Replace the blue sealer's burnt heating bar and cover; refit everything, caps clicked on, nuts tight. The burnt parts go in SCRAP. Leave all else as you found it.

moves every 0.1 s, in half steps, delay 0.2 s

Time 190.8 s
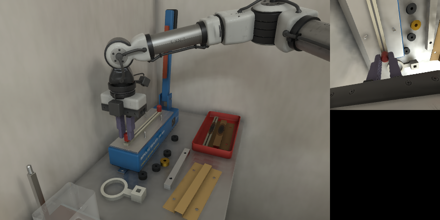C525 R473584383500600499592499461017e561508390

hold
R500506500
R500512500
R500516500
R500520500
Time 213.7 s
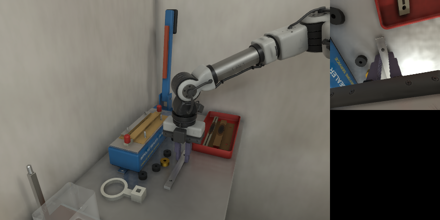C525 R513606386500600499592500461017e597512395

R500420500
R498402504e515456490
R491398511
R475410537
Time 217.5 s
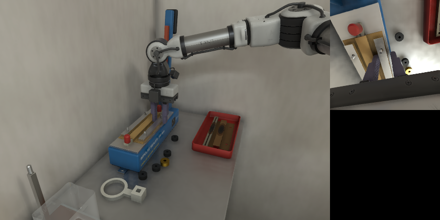C525 R496588414500600499592499461027e581511394

hold
hold
R500482500
R498464497500498500511
R494450477500486500500
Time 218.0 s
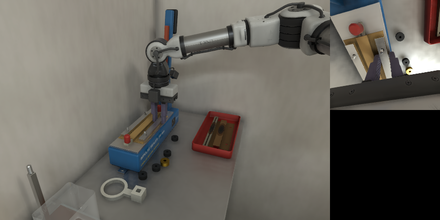C525 R496588414500600499592499461021e581510394

R489452454500472500500
R479468426500462500500
R474492408500458500500
R471508398500456500500
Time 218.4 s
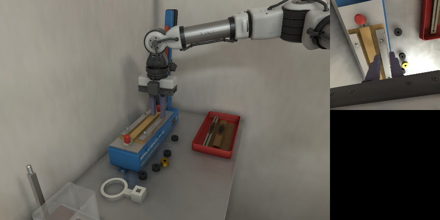C525 R494579408500600499596500473028e581505393

R472514399500458500500
R474516398499464498500
R477520399499470498500e466512497
R484530403
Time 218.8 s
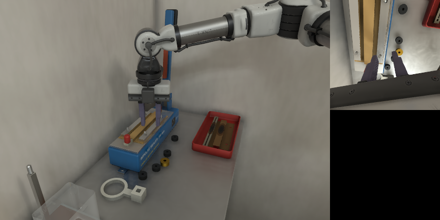C525 R488580388500600500600500502032e576505392

R491544413498494501500
R496564439
R497574468
R497568490
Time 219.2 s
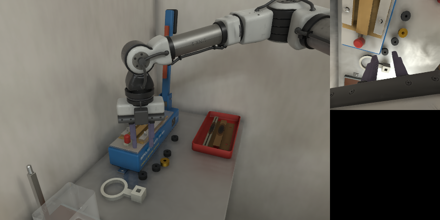C525 R485587369500600499599500512032e569509392

R499550498
R500526500
hold
hold
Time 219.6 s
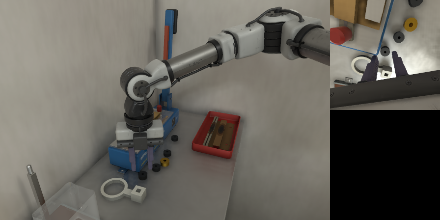C525 R485599367500600499599500512032e567514392

hold
R500514500
R500528500
R500534500
R500528500
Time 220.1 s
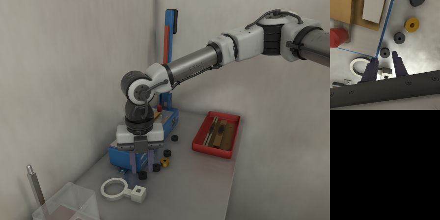C525 R485601367500600499599500512032e567515392

R500516500
hold
hold
R500500500500500500481
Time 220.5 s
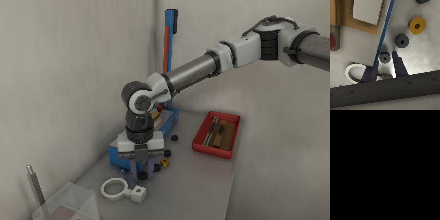C525 R485606367500600499599500512032e566518392

hold
hold
hold
hold
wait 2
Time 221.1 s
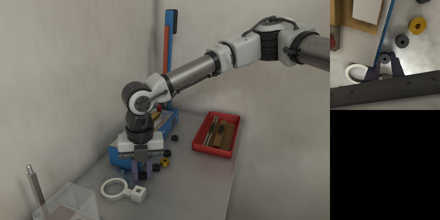C525 R485606367500600499599500512023e566518392

hold
R500488500
R500472500
R500448500500496500500
R500428500500492500500
R498410504500490500500
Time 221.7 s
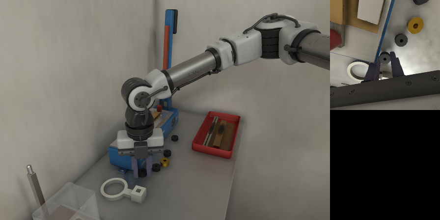C525 R485601367500600499599500513023e567515392

R495400513502488499500
R482412540500488500500
R469434567500488500500
R460462588500488500500
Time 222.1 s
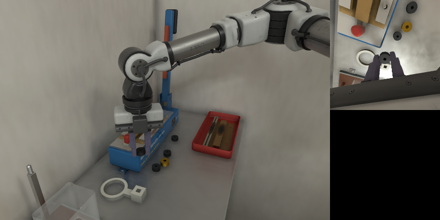C525 R483582370500600500598500521023e569505391

R456480596500486500500
R457496595500488500500
R463508586500490500500
R473522559503492500500
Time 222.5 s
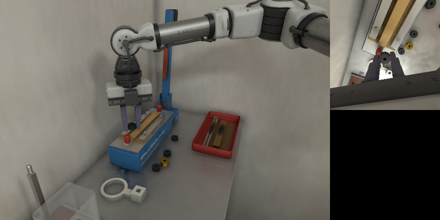C525 R475577389500600498596500529023e564507390

R486530532503494500500
R494524509
R498510504
hold
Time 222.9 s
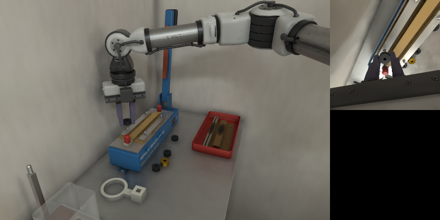C525 R472582397501600499594500533023e560511390

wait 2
R500504500
R500508500
R500514500
R500516500
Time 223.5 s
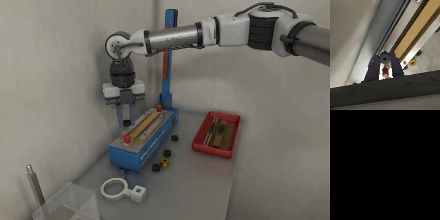C525 R471582397500600500594500533023e560511390

R500512500
hold
hold
hold
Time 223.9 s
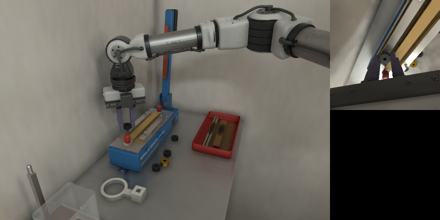C525 R471585397500600500594500533023e560512390

R500506500
R500510500500506500500
R500508500500544500500
R500504500500584500500
R500504500500608500500
R500504500500612500500
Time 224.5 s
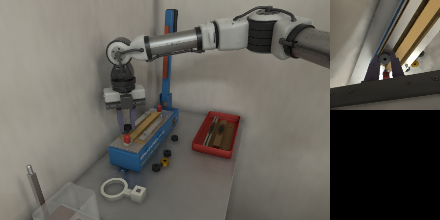C525 R472586397500600499599500515023e560512390

R500504500498612501500e500498500
R500504500498612501500
R502504499500614500500
R502504499500608500511
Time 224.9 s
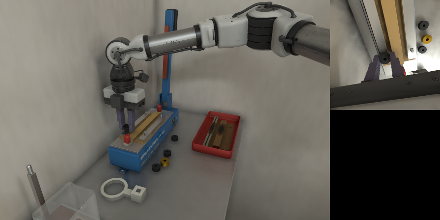C525 R471586397500600499582499442023e559511389

R502504499500576500500
R502502499500532500500
R502502499500470500500
R503500498500420500500
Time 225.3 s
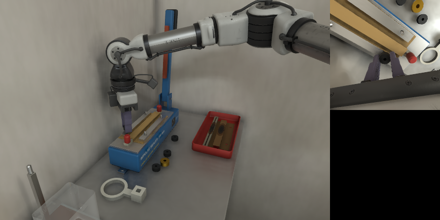C525 R471586397500600499532499405023e559509389

R502498499500394500500
R500498500500388500500
R498500501500388500500
R498500501500388500500
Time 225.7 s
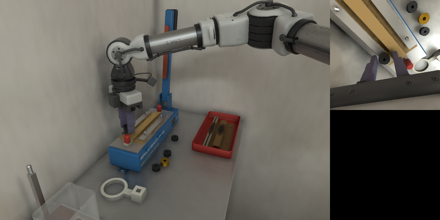C525 R472586397500600499576499435034e560510389

R500500500500388500500
R500500500501394502480
R500500500501424502500
R500500500500468500500
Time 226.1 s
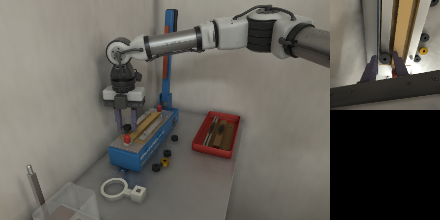C525 R471586397500600499600500507034e560513390

R500500500500530500500
R500500500500580500500
R500500500500606500500
R500500500500612500500
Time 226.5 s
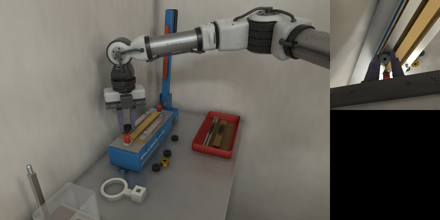C525 R472586397500600499599500515023e560512390

R500500500500614500500
R500500500500614500500
R502500499500612500500
R502500499500606500511e502494499
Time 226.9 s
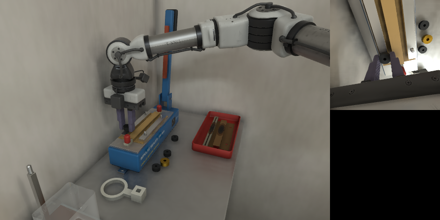C525 R471586397500600499581500442023e559510389

R502500499500574500500
hold
R503500498500470500500
R503500498500420500500
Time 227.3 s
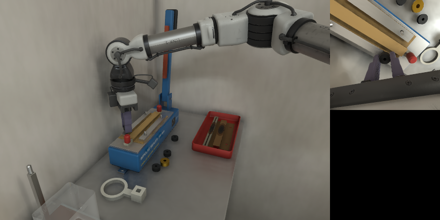C525 R471586397500600499533499405023e559509389

R502500499500392500500
R502500499500386500500
R502500499500386500500
R500500500500386500500
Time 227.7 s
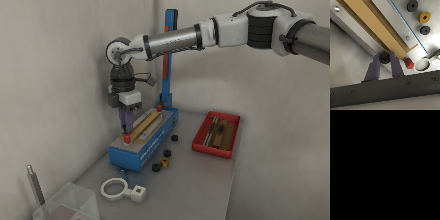C525 R471586397500600499575499434027e560511389

R500500500500386500500
R500500500500394500480
R500500500500426500500
hold
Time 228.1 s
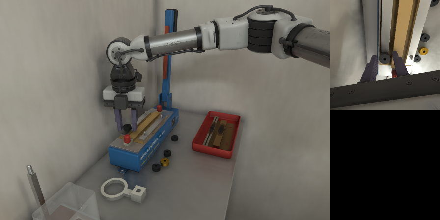C525 R471586397500600499600500508034e560513390

R500500500500528500500
R500500500500580500500
R500500500500608500500
R500500500500612500500
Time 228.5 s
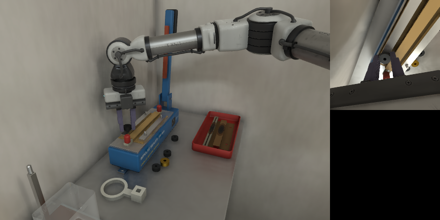C525 R472586397500600499599500516024e560513390

R500500500500612500500
R500500500500612500500
R502500499500614500500
R502500499500606500510
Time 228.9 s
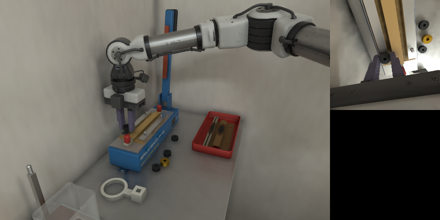C525 R471586397500600499581499442024e559510389

R502500499500574500500
hold
R502500499500472500500
R501500502500420500500
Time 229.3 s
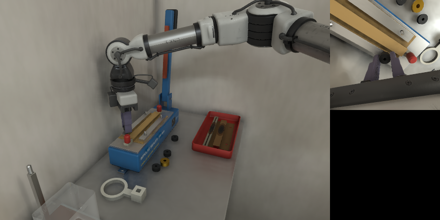C525 R471586397500600499533499405033e559508389

R500500500500392500500
R500500500500388500500
R500500500500388500500
R500500500500388500500
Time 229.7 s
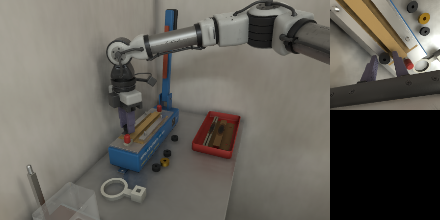C525 R472586397500600499576499435034e560510389

R500500500500388500500
R500500500500394500480
R500500500500424500500
R500500500500468500500
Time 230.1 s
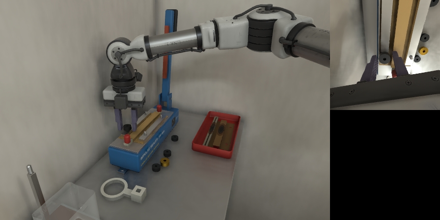C525 R472586397500600499600500507034e560512390

R500500500500530500500
R500500500500580500500e500498500
R500500500500606500500
R500500500500612500500
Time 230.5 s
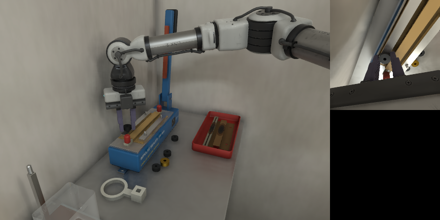C525 R472586397500600499599500515024e560512390

R500500500500612500500
R500500500500614500500
R502500499500614500500
R502500499500606500510
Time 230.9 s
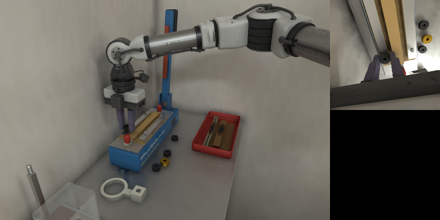C525 R471586397500600499581499442024e560510389

R502500499500574500500
R502500499500540500500
hold
hold
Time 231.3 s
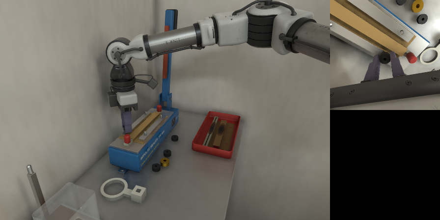C525 R471586397500600499532499405028e559508389

R500500500
hold
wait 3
R500500500500458500500
R500500500500414500500
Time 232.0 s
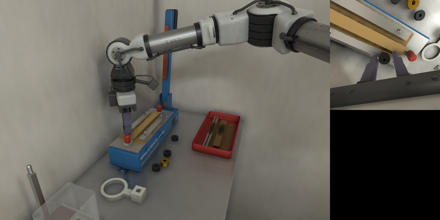C525 R471586397500600499529499404034e559508389

R500500500500390500500
R500502500500388500500
R500500500502386499500
R500500500502386499500
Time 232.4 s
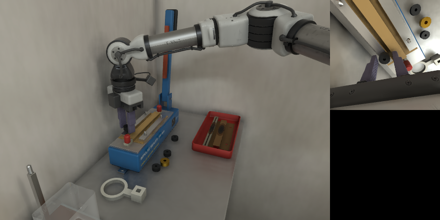C525 R471586397500600499582499443034e560511389

R500500500500388500500
R500502500500394500480
R500500500500426500500
hold
